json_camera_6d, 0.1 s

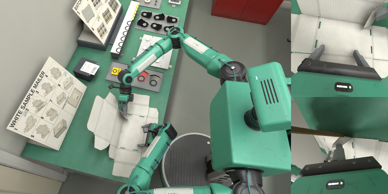R -117 90 1173, -5 93 36, 17 -35 92, 0. L -21 222 1155, -64 23 73, 21 -86 46, 99. Base. Camera 1143, 2 -47 -88
{"right": {"position": [-0.117, 0.090, 1.173], "rotation": [-0.985, -0.104, 0.139, 0.167, -0.347, 0.923], "gripper": 0.000}, "left": {"position": [-0.021, 0.222, 1.155], "rotation": [-0.741, -0.449, -0.499, 0.213, -0.862, 0.460], "gripper": 0.099}, "base": [0.000, 0.000, 0.000]}

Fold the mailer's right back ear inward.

{"right": {"position": [-0.130, 0.104, 1.175], "rotation": [-0.986, -0.167, 0.024, 0.088, -0.391, 0.916], "gripper": 0.000}, "left": {"position": [-0.021, 0.228, 1.165], "rotation": [-0.753, -0.456, -0.475, 0.230, -0.858, 0.459], "gripper": 0.099}, "base": [0.000, 0.000, 0.000]}
